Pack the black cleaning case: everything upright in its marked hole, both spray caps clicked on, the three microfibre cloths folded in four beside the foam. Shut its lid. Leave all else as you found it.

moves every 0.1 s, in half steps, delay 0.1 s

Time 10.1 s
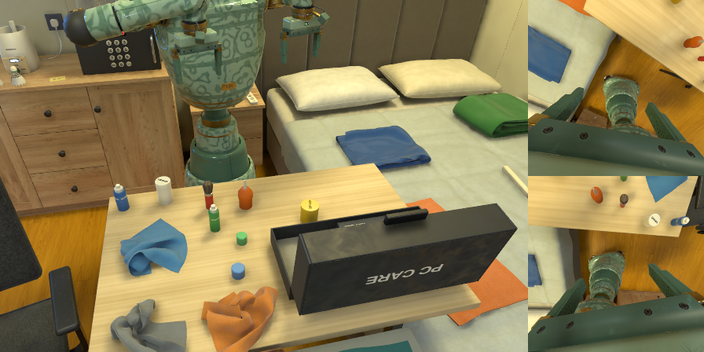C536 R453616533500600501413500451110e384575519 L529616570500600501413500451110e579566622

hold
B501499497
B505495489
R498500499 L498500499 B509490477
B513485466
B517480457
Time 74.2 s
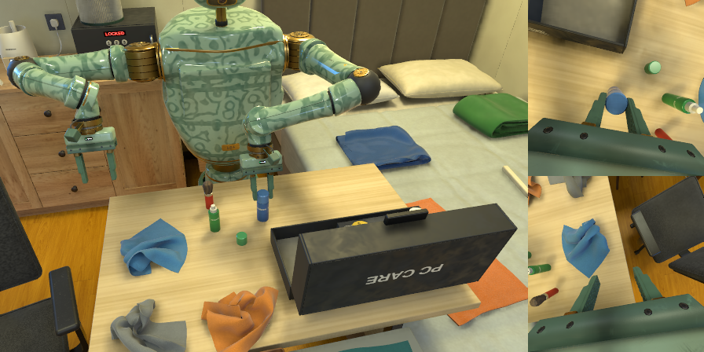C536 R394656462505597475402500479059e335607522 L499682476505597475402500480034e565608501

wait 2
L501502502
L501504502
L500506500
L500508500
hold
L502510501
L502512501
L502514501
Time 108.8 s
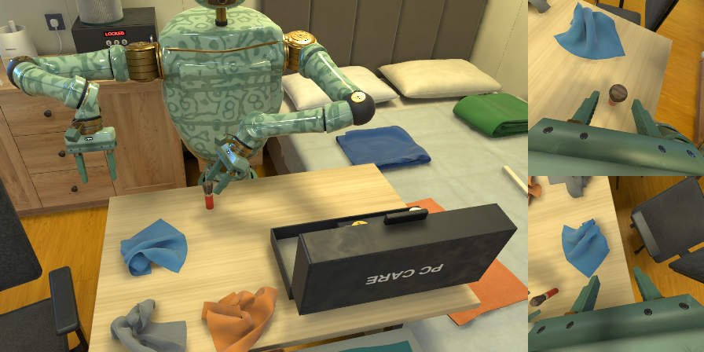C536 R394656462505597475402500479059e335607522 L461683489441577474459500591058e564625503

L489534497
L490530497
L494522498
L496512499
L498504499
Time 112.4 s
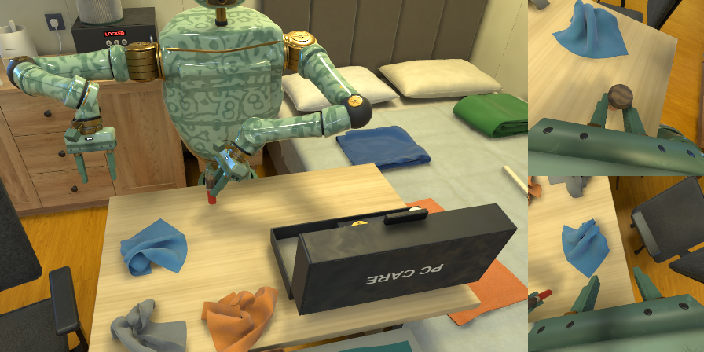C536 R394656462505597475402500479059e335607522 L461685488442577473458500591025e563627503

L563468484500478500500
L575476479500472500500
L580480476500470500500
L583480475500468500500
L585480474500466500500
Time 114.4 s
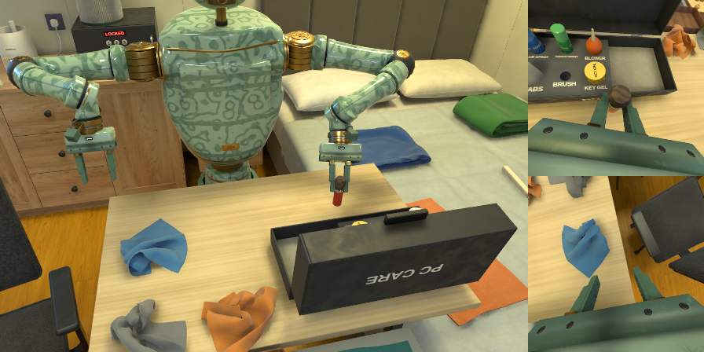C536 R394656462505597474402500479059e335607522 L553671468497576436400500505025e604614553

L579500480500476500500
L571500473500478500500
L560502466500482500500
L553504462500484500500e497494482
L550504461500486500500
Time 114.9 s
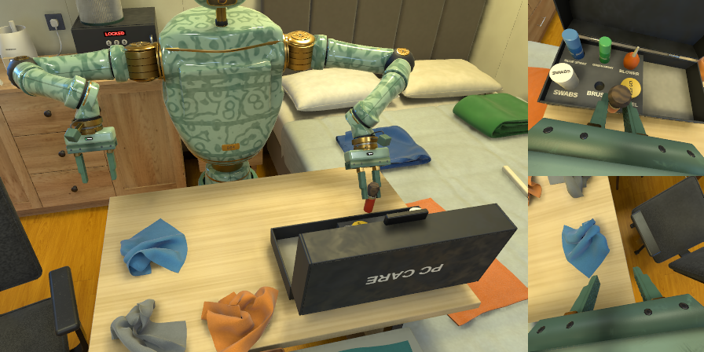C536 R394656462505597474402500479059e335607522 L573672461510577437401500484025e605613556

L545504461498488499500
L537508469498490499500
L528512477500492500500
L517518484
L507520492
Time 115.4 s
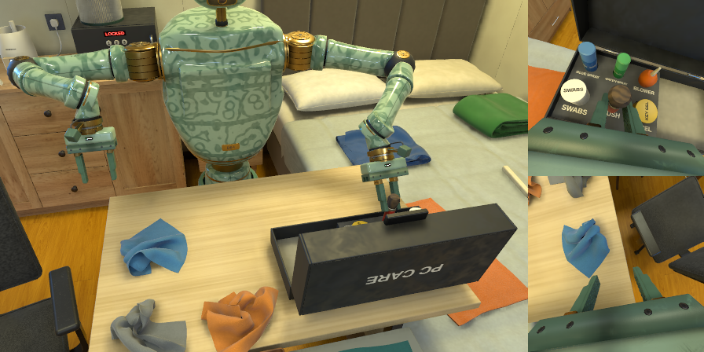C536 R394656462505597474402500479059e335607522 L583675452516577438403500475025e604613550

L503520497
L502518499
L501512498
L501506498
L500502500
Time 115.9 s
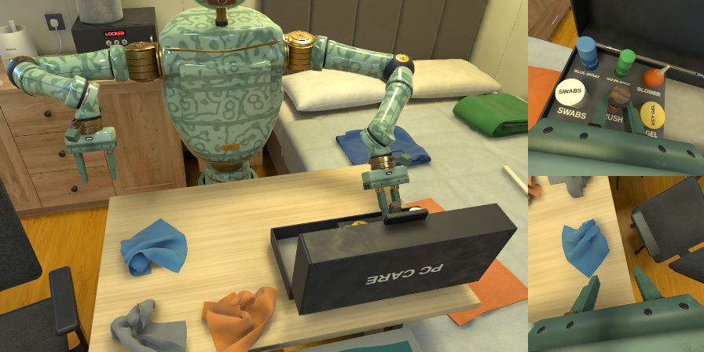C536 R394656462505597475402500479059e335607522 L584679451516577438403500475025e603615549

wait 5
L499498502
hold
hold
hold
L500498500496498499500
L499498502494498498500
L499498502492500498500
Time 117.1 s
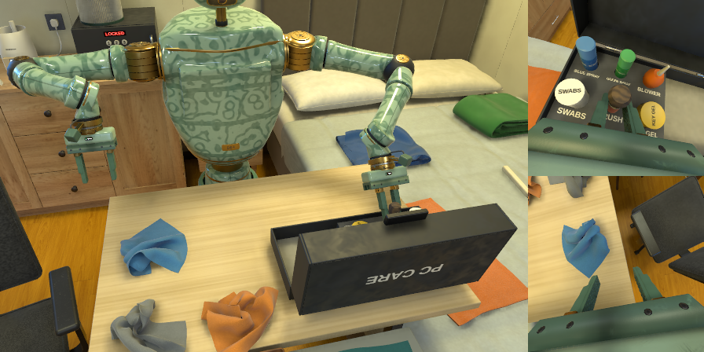C536 R394656462505597475402500479059e335607522 L584680451517576437403500474025e603616549

L499498502490500497500
L499502502492500498500
L499508502
L500510500
L500510500
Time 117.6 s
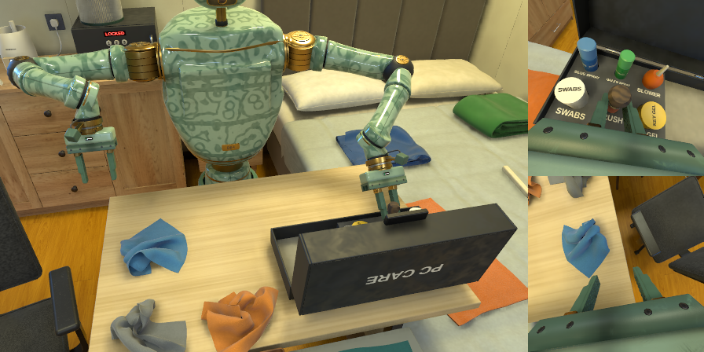C536 R394656462505597475402500479059e335607522 L584680451518572433403501474025e603617550

L499510502
L499510502
L500510500
L500510500
L500510500
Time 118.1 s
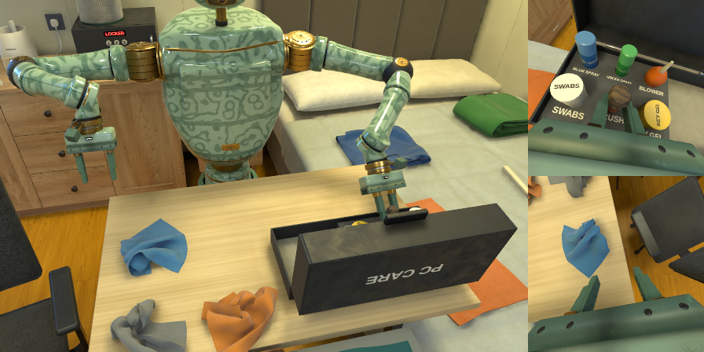C536 R394656462505597475402500479059e335607522 L584684451518572433403501474025e603618549

L501510502
L499510502
L500510500
L500510500
L500510500
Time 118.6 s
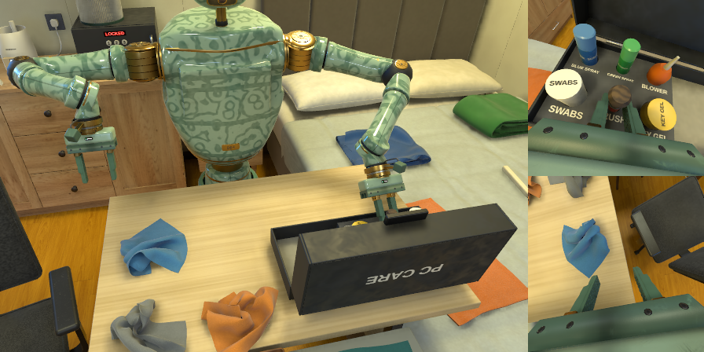C536 R394656462505597475402500479059e335607522 L584687451519572433403501474025e603619549

L500508500
L499498502
hold
hold
hold
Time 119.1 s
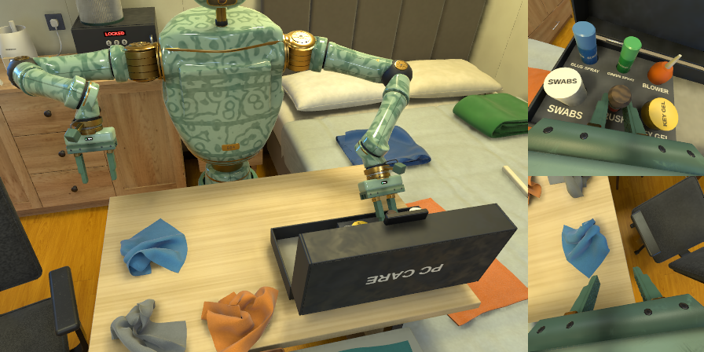C536 R394656462505597475402500479059e335607522 L584687451518572433403501474025e603620549

hold
hold
L500500500500500500526
hold
hold
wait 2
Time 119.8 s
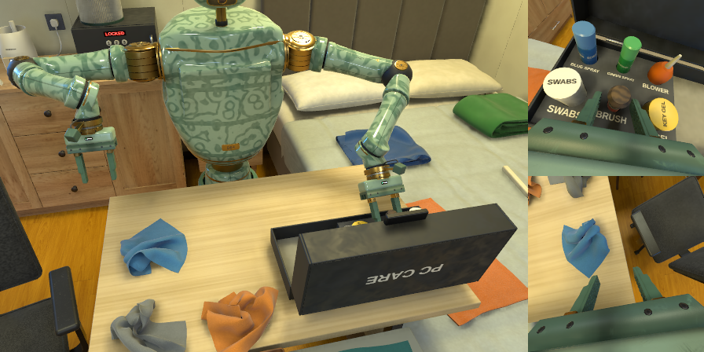C536 R394656462505597475402500479059e335607522 L584687451518572433403501474051e603620549

hold
hold
hold
R504500501500504500500 L499494504
R508500502502508499500 L498486508
R515502505502512499500 L496476513
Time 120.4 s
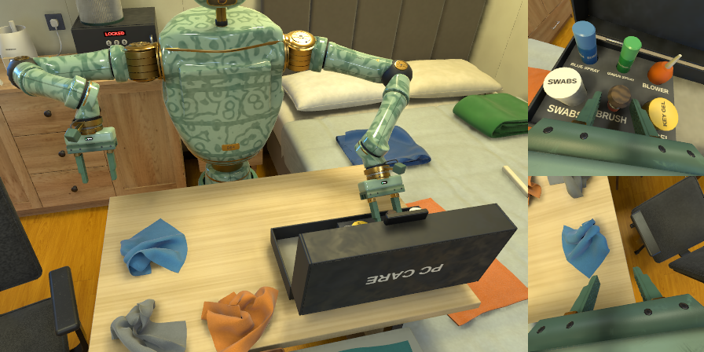C536 R394656462505597474402500481059e335607522 L584687452518572433403501474051e603620549

R522504504502518499497 L495468517
R525504506505524497500 L491460522
R530506505506528495500 L486456525502502501500
R532506505507528498500 L470456522506504502500
R531506507507528498500 L454458520510506503500
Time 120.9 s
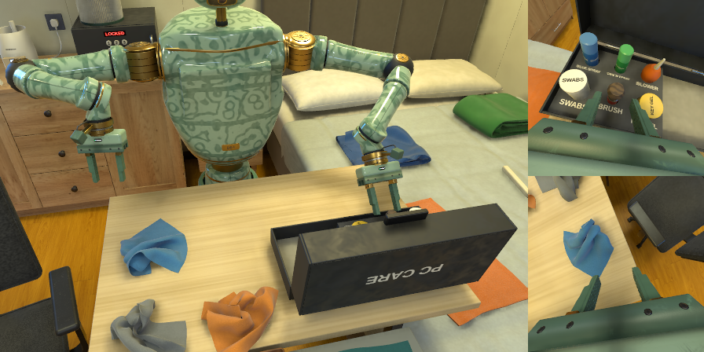C536 R401657464503597478400503500056e338606515 L582678457518572433403501475051e604616554

R532506505506530495500 L440460519516510503500
R534504506506528495497 L428462518518512503500
R534504506505528497500 L422464516520512504500
R532506505505528497500 L421468514520512504500
R531506507507528496500 L419472507518510503500
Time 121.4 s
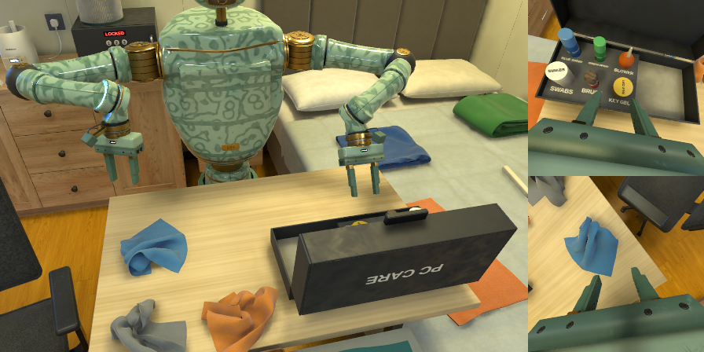C536 R409659465499599483404504527053e344606504 L565667461510581443401501483051e604611549

R531506507507528496497 L419480498518510503497
R534506506505528497500 L418488488516510503497
R534506506505528497500 L417496479514508502500e459484423
R534506506506528495500 L415500476513508500500
R531506507506528495497 L415500476513508500500
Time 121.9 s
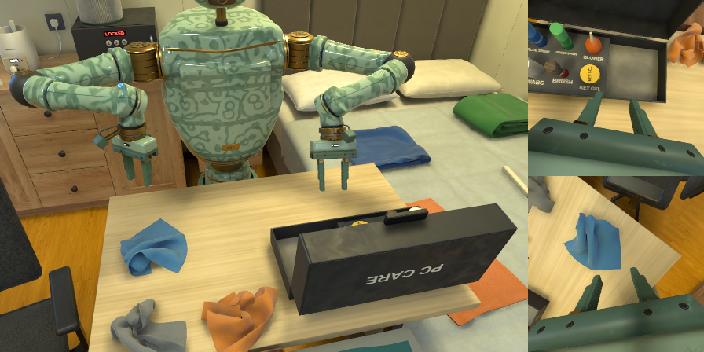C536 R419660467498599489415504553050e351606495 L542663459503590456400500492048e596607531

R531504507505528497500 L415500476512508502500
R533504508507528498500 L417500477512508502500
R534506506507528496500 L419500477510510501500
R534506506506528495500 L418498475510510501497
R529504507503526497500 L425498479510508501500
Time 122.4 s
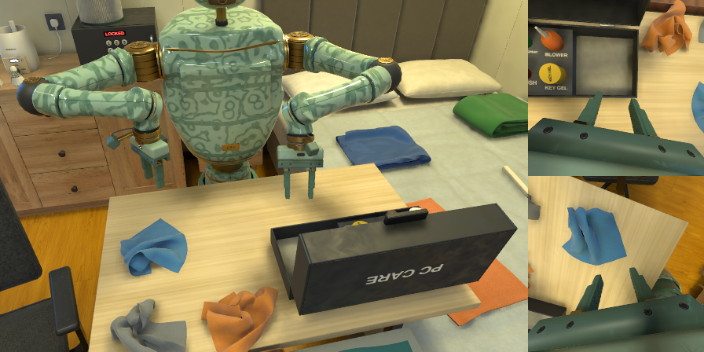C536 R428662469498600496433502574047e358609488 L520663452500594466400500500048e579605511

R525504506503520497497 L436500483508506500500
R517502505503514497500 L455500489506504500500
R510500503502510499500 L475498492
R506500502 L489498497
hold
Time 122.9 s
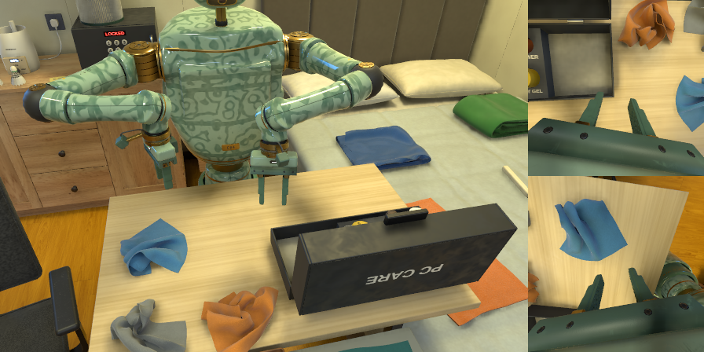C536 R433663470500600500447500585044e363611484 L505663447499596474400500505045e566604502

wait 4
L502498501
hold
hold
hold
B500497500
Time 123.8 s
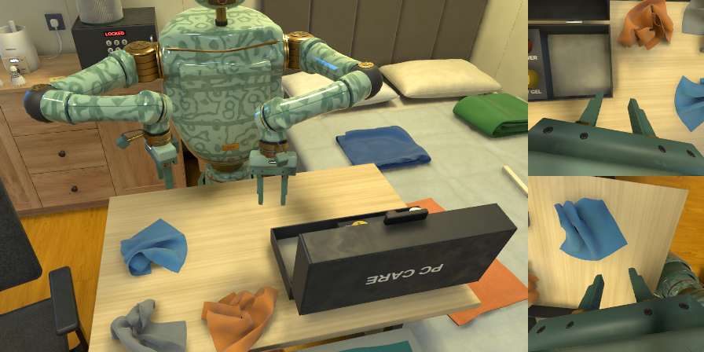C536 R434663470500600500447500585044e363611484 L504663447498596473400500505045e566604502

B500487501
B501473501
L494500500 B501461502
L494500500 B501455502
B501453502
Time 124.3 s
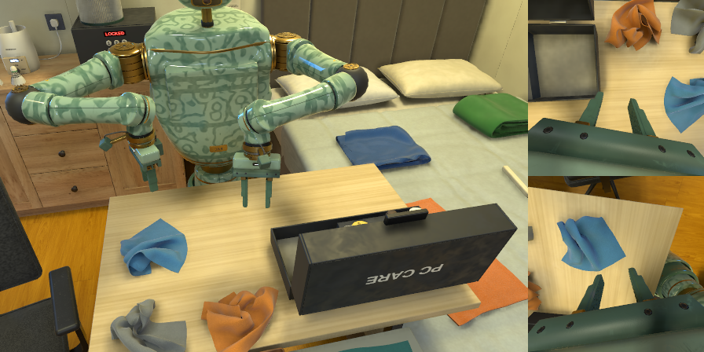C536 R421663467500600500447500585044e353611481 L492663444498596473400500505045e556604500

B501456502
B501464502
B500475501
B500489501
hold
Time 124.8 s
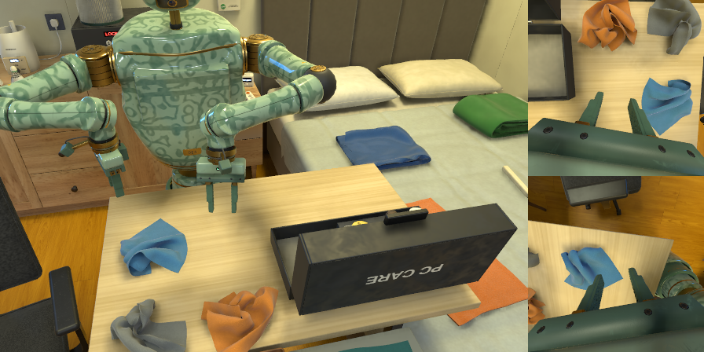C536 R402664462500600500446500584044e332611476 L473663440499596473400500504045e535604496

hold
hold
hold
hold
hold
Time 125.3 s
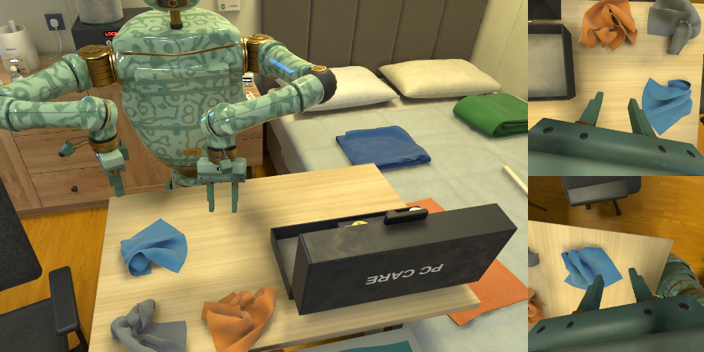C536 R403663463500600500446500584044e333611476 L474663440499596473400500504045e535604496

R504502501500504500500 L496502501
R506506502500508500500 L486508498500502500500
R510512503500514500500 L475516494502504501500
R513518504500522500500 L464522493502506499500
R518522503500528500500 L455526490502508499500
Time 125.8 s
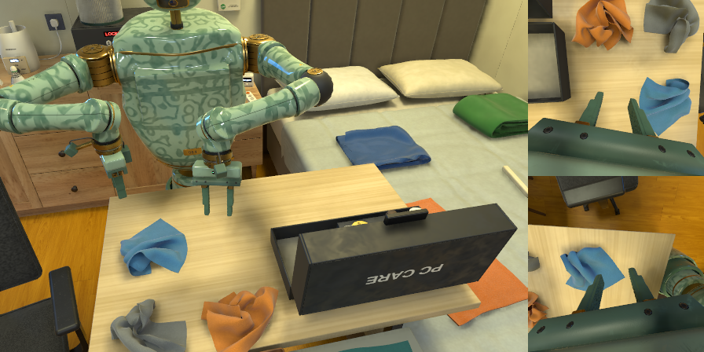C536 R405665463500600500454500589044e334612475 L471666439498597474400500506045e533605494

R520526504500532500500 L449530489502510501497
R522528504500534500500 L448532486502508501500
R522526504498534499497 L448532486502508501500
R522526504499534498500 L447532488502510499500
R522526504501532498500 L447532490502508499500
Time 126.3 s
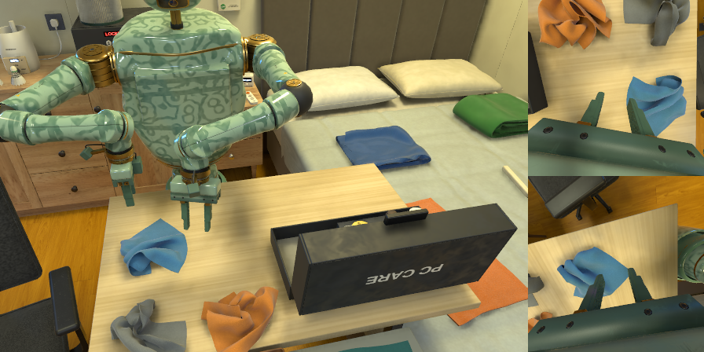C536 R411673464499600500483500599041e339618472 L457675435497597477401500514042e519610489

R522526504500532500500 L449532489500508500500
R522526504500534500500 L453532488500508500500
R522526504500532500500 L459530492502508501500
R522526504500530500500 L466530494
R520528504498528499500 L476530495500504500500
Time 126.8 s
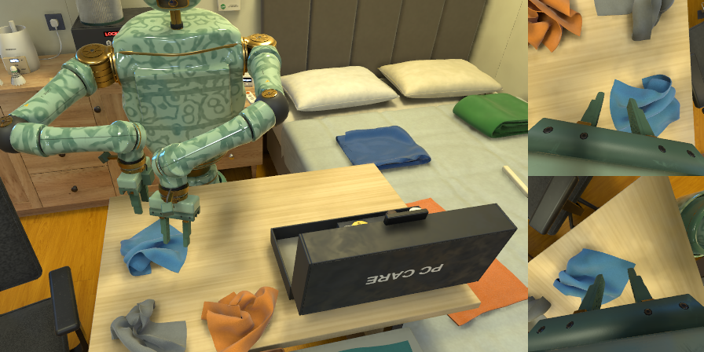C536 R417680465499600500515500599041e344625471 L444684432495598480402500522042e504616486

R518532503498524499500 L484530497
R513536504501516498500 L488530498
R511538503501510498500 L492530500
R510540503 L494530500
R508540502 L494528498e488526505
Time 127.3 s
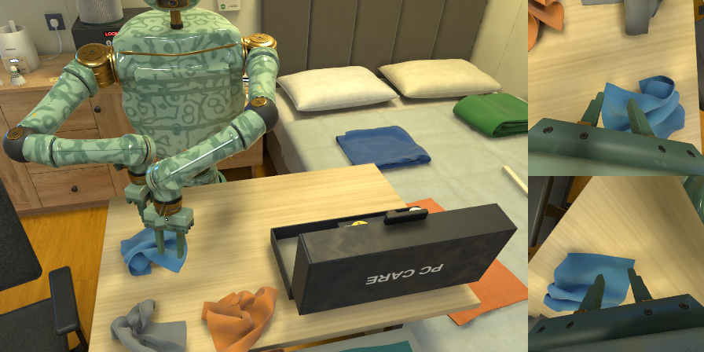C536 R421690466500600500531500595041e349633471 L440693431495598480403500523042e498621487

R506538502 L494524500
R505534504 L493520502
R505526504 L495512503
R503516503 L495504503
R501510502500498506500
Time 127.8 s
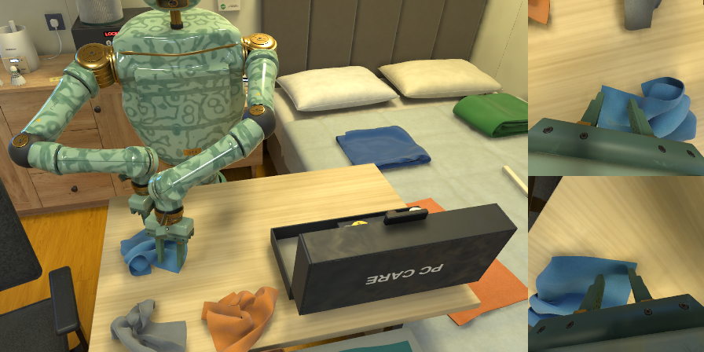C536 R422698466503600500532499595041e349638473 L439699431493597478403499525042e496627488

hold
L499494504
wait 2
R499502504501496504500
R499502504498496499500 L499494504504500495500
R499502504498496493500 L499494504503504497500
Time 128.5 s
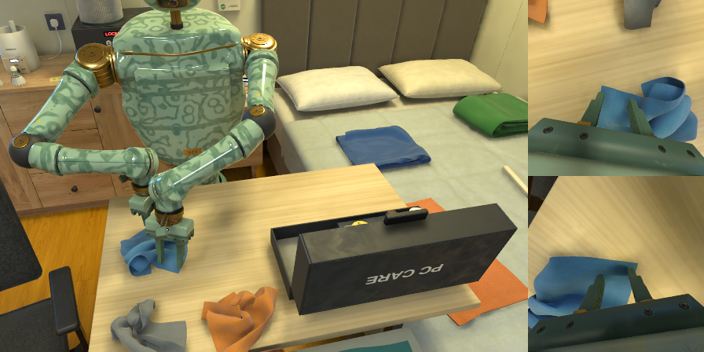C536 R422699466505600499532500595041e348639474 L439700431493597478403499525042e496627488

R499500502495494488500 L501496502505506497500
R499500502494494486500 L502496501505508497500
R498498501493496483500 L502496501502508499500
R498498501494496486500 L499498502502508501500
R500498500497498491500
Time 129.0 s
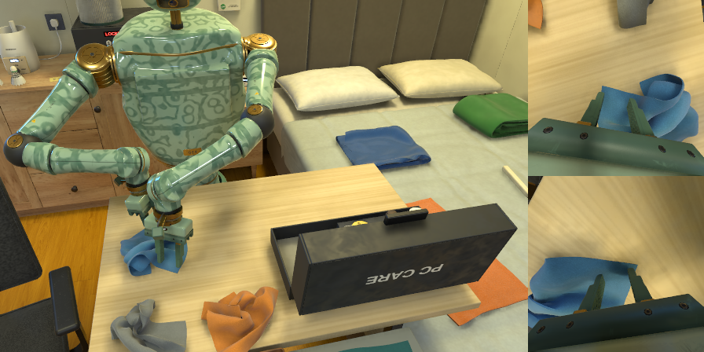C536 R422699466517598495529500596041e342641478 L439699431494598480405500531042e495627488

R502498501497500495500 L499500502500502500500
hold
hold
hold
R500500500 L500500500
R500502500 L500502500
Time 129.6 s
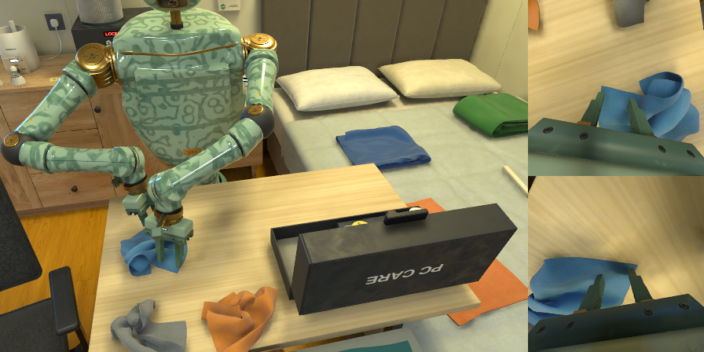C536 R422699466521597493528500596041e339642480 L439699431493598480406500533042e495627488

R500504500 L500504500
R502504501 L500504500
R502504501 L500504500
R502504501500500500497 L500504500
R500504500500500500490 L500504500500500500490
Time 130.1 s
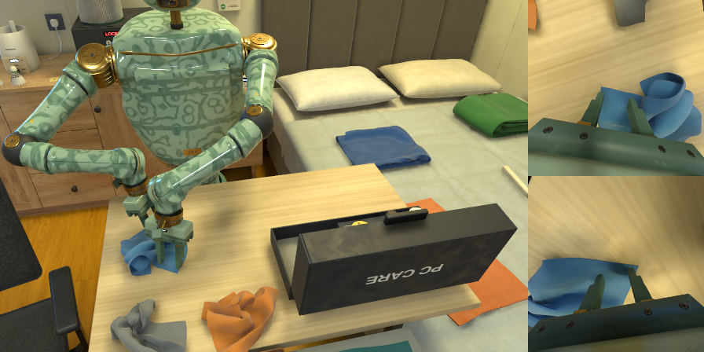C536 R423700466521597493528500596041e340642480 L439700431493598480406500533041e495628488

R500506500 L500504500500500500490
L500506500
R500504500
R500504500500500500494 L500504500500500500494
hold
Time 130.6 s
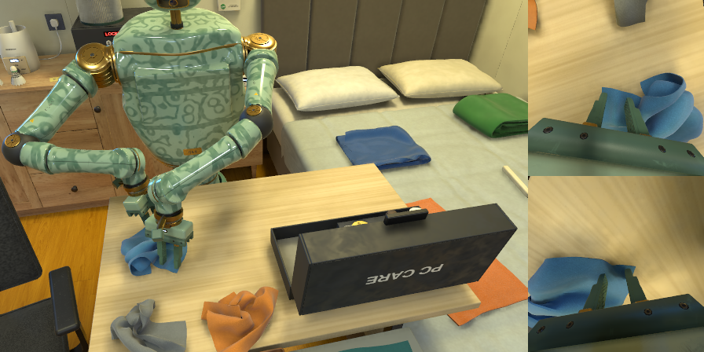C536 R423700466521597494528500596031e340642480 L439701431493598480406500533032e495628488

hold
L500506500
R499504498500500500493 L500506500502500501493
L500504500
R498506499
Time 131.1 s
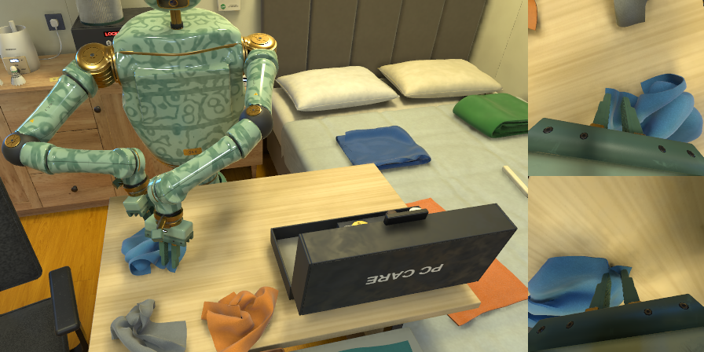C536 R423700466522597494528500596019e340642480 L439701431493598480406500533019e494628488

hold
R498504499499500502493 L500506500500500500493
hold
hold
R500506500
R500506500500500500495 L500504500500500500496
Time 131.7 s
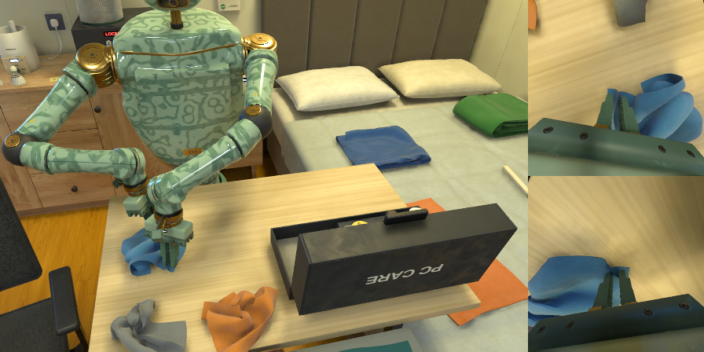C536 R423700466521597494528500596012e340642480 L439701431493598480406500533012e494628488

hold
R498504499500500500503 L500506500
hold
R500504500500500500495 L500506500500500500495
R500506500
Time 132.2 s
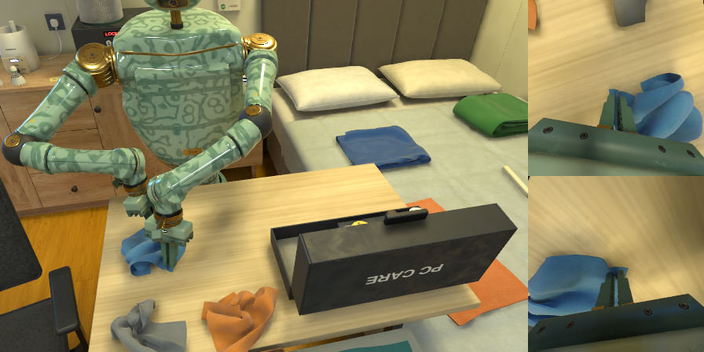C536 R423700466522597494528500596007e340642480 L438701431493598480406500533007e494628488

L502504501
hold
R498504499 L500506500
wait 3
R500500500 L504500501
R499494502 L508490500502498501500
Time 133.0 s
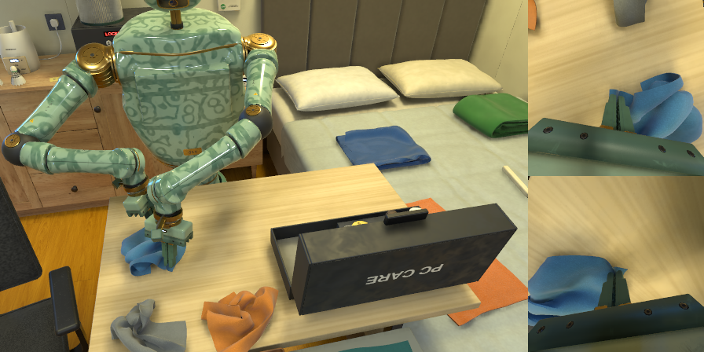C536 R423700466522597494528500596002e340642480 L438700431493598480406500533003e494628488

R500484506 L516474501502494501500
R502472509 L520460504504490499500
R503464511499500498500 L526452504504488499500
R502460509 L530450505506484500500
R502460507500498500500 L534454506508478500500
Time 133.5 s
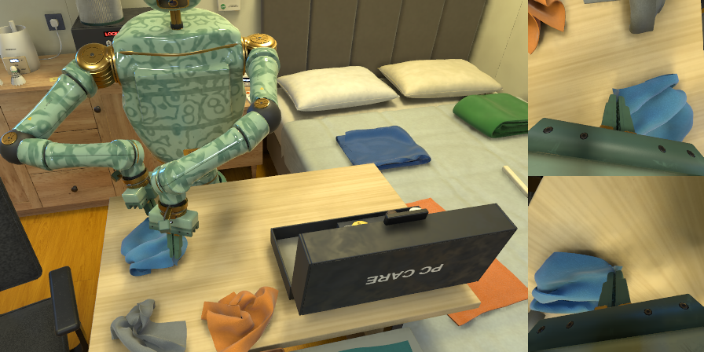C536 R423694468523597493528500596002e339640479 L444691431495598482403499525003e500622487

R503460503 L536458507508474500500
R504460499500496500500 L537462509510472501500
R506458495 L537466509510470501500
R506460494500496500500 L537466509510468501500
R507460490500494500500 L536466511510468501500
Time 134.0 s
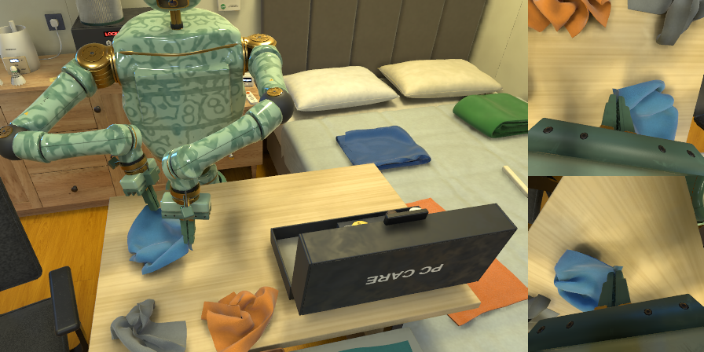C536 R424683467523597493526500597002e339635477 L454681433498599490400497499003e508615487

R507460490500494500500 L537468509510468501500
R507460490500494500500 L537468509511468499500
R508460488500494500500 L534466510510468501500
R507462485500494500500 L534466510510468501500
R507464483500492500500 L535468509510468501500
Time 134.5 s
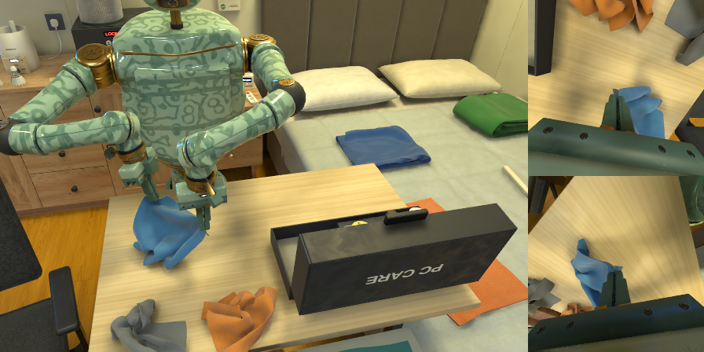C536 R426671463523597495519500598002e342628472 L465671436498600500406498465003e516608488

R510466482500492500500 L531468507508468502500e525492508
R511466478500490500500 L531470507507468504500
R511468476500490500500 L529472507507468504500
R509472476500490500500 L527472506505468504500
R510472474500490500500 L525470506505468504500
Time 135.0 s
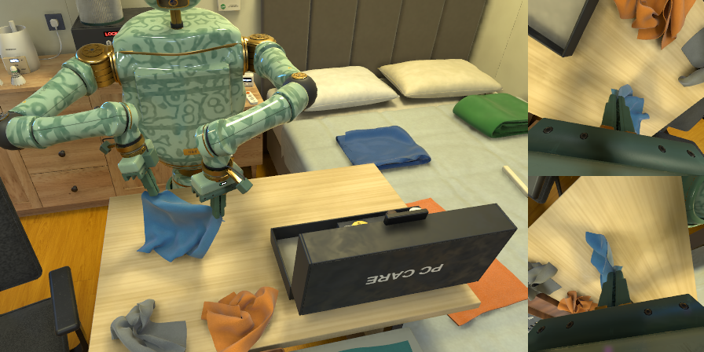C536 R429663458523597497511500599002e345623470 L472663438495600505420499441003e522606490

R510470474500488500500 L526470504505468506500
R511472472500488500500 L526470504505468506500
R511472472498490499500 L525470506505468504500
R510472474498490499500 L525472506505468504500
R511472472500488500500 L525472506505468506500
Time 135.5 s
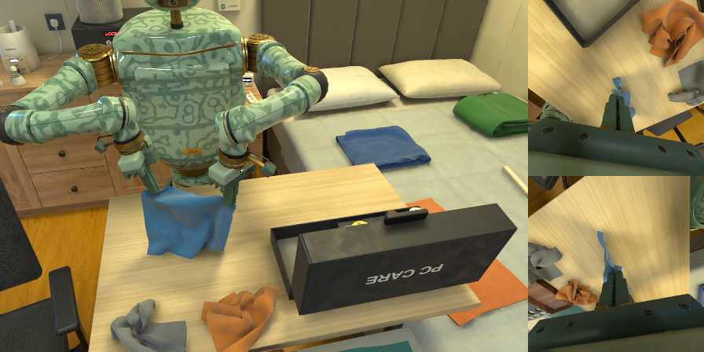C536 R432655450524597499501500600002e350617467 L479655439489599507442499419003e529604493

R513474471500486500500 L526472504503468505500
R511476470500486500500 L522474504503468503500
R509476471499484502500 L517476505503468503500
R507478469499484502500 L513478504501466502500
R508480467499482502500 L512480502501466502500
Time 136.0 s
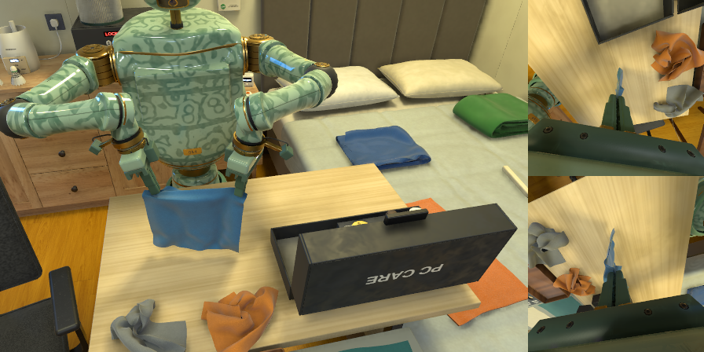C536 R436648440523597504485500599002e357610464 L485648440482598504473499404003e537602497

R508480467499482504500 L510482501501468502500
R508482467499482504500 L510482503501468502500e516508509
R507484469497484503500 L510482503499470502500
R504486474497486503500 L510486503499474502500
R501488482499490502500 L508488502500482500500
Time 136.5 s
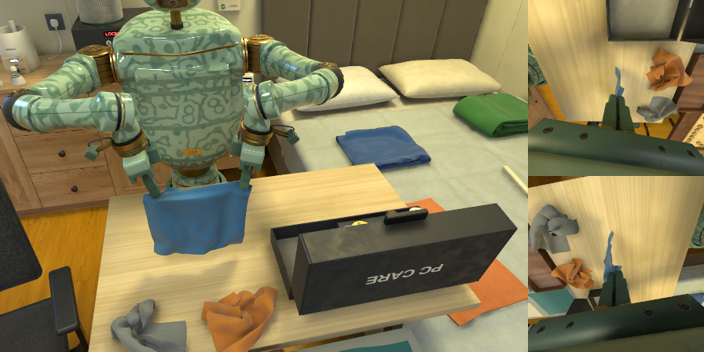C536 R438644432520598506471500596002e363605462 L488644440479598499500499400003e540603499

R501494490499494502500 L503492503500490500500
hold
R496500499
hold
R496500499500500500500
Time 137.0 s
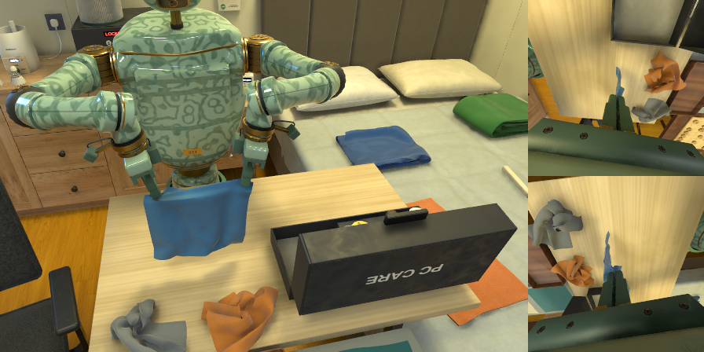C536 R439642430520598507466500594002e366602462 L488642441479598498507499400003e541603499

hold
hold
hold
hold
hold
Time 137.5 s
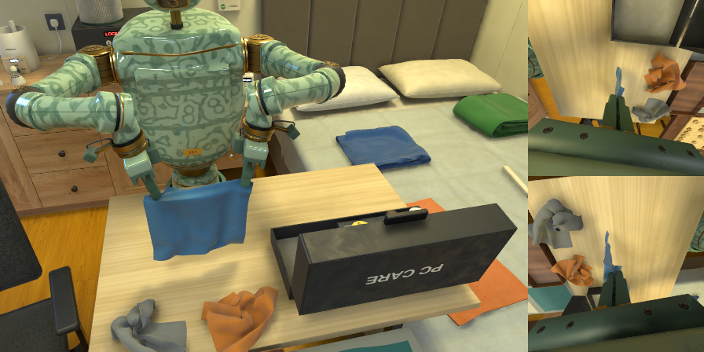C536 R439642430520598507466500594002e366603462 L488642441479598498507499400003e541603499

hold
hold
hold
hold
hold
